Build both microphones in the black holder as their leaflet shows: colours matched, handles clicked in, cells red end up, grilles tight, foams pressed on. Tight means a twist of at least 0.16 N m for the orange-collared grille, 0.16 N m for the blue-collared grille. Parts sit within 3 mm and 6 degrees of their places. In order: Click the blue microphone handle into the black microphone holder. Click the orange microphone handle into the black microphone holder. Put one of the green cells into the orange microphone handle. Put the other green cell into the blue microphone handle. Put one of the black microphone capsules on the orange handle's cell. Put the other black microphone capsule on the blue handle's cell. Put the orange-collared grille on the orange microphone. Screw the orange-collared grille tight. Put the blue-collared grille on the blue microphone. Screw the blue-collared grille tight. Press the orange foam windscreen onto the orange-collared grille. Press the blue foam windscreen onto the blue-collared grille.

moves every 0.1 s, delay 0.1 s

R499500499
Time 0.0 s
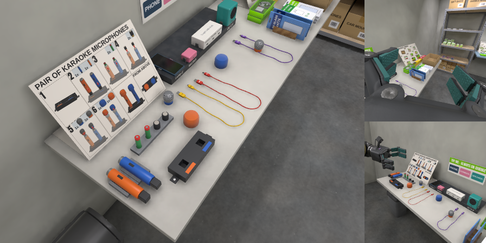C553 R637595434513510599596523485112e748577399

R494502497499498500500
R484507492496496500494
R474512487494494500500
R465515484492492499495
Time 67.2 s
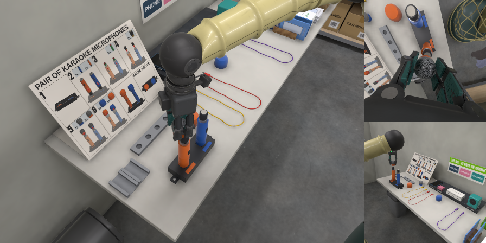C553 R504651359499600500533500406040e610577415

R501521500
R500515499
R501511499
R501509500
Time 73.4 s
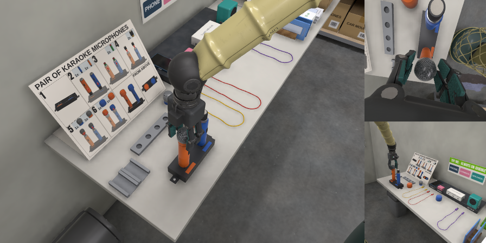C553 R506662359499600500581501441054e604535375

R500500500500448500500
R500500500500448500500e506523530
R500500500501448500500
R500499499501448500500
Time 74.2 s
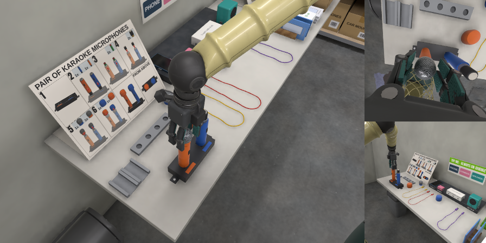C553 R506662359499600500558501581054e609556401

R500500499501448499500
R500500500501448499500
R500501500501448500500
R500500500501448500500
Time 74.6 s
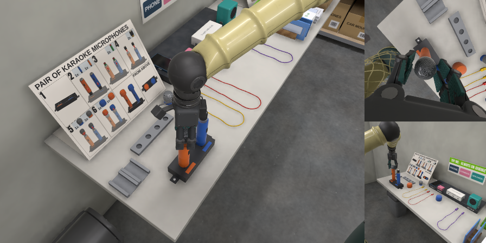C553 R506662359499600500484500599054e609566408

R500500500501448500500
R500500500501448500500
R500501499501448500500
R500500500501448500500
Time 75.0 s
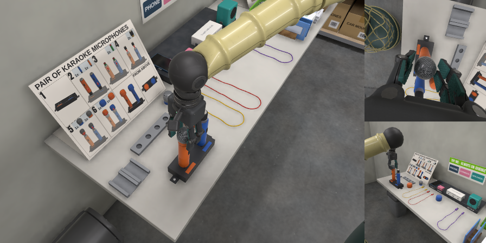C553 R506662359499600500413499550054e610577415

R500500500501448499500
R500500500501448499500
R500500499501448500500
R500500499501448500500
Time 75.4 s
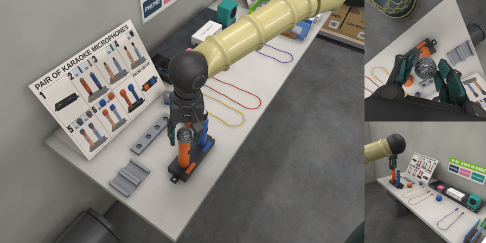C553 R506662359499600500404499473054e610585418

R500500500501449500500
R500500500501448500500
R500500500501448500500
R500500499501448500500
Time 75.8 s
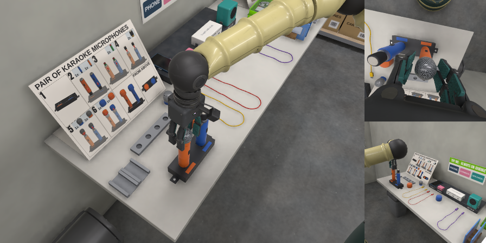C553 R506662359499600500451499413054e610591420

R500500499501448500500
R500500500501450500500
R500500500501468500500
R500500500501488500500
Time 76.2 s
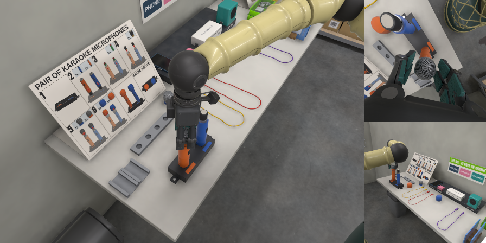C553 R506662359499600500523500403054e609595421

hold
hold
R500500500500501500460
R500500500500501500460
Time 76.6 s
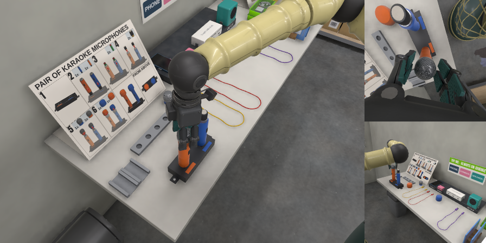C553 R506662359499600500527501404053e609595421

R500500500500500500460
R500500500500500500490
R500500500500502500490
R500501500499519500490
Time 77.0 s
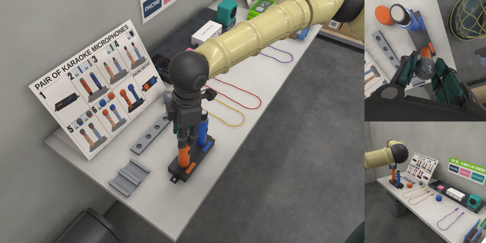C553 R506662359499600500527501404040e609595421

R500501500499539500500
R500502500499549500500
R500503500499552500500e499492497
R500503500498553500500
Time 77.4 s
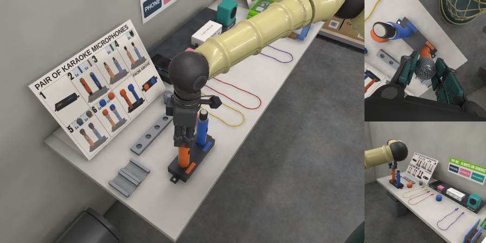C553 R506662359499600501470500405040e609590419

R500503500498553500500
R500503500498553500500
R500503500499554500500
R500503500499554500500
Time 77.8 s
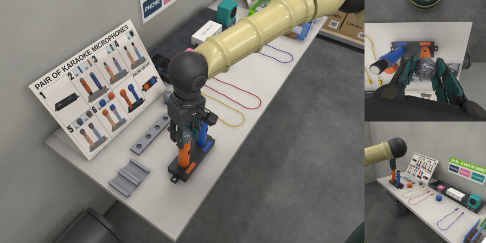C553 R506662359499600500411500455040e609584417

R500503500499553501500
R500503500499553501500
R500503500499553500500
R500503500499553500500
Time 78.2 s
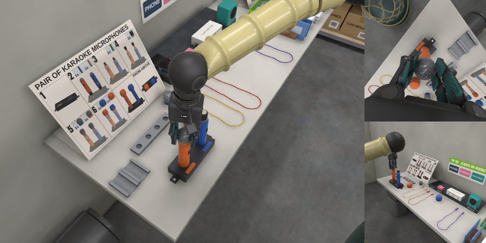C553 R506662359499600500403499523040e609579415

R500503500499553501500
R500503500499553500500
R500503500499553500500
R500503500499553500500
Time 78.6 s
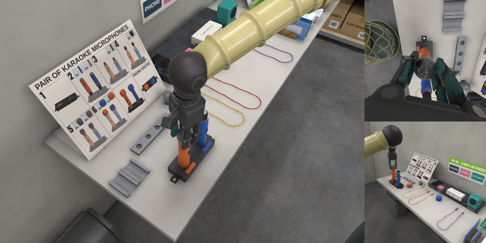C553 R506662359499600500458499591040e609568410

R500503500499553500500
R500503500499552500500
R500503500499553500500
R500503500499553500500
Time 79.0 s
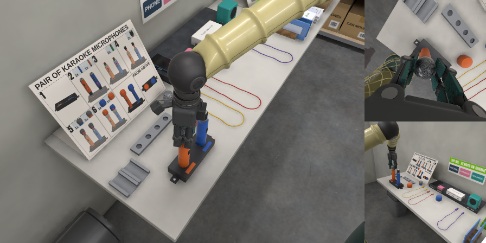C553 R506662359499600500535500594040e609559403

R500503500499553500500
R500503500499553500500
R500503500499552500500
R500504499499552500500
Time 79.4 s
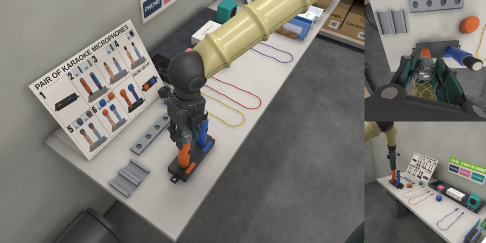C553 R506662359499600500592501540040e607549394

R500504499499553500500e493475469
R500504500499553500500
R500504500500553500500
R500504499500553500500
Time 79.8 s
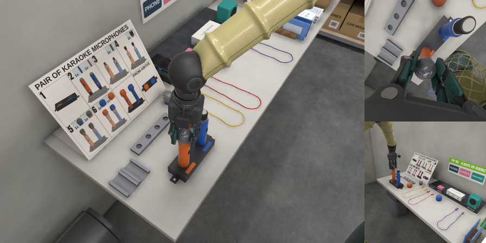C553 R506662359499600499593501463040e605539381

R500504500499552500500
R500504500499549500500
R500504499500545499500
R500504499500537499500e487485457
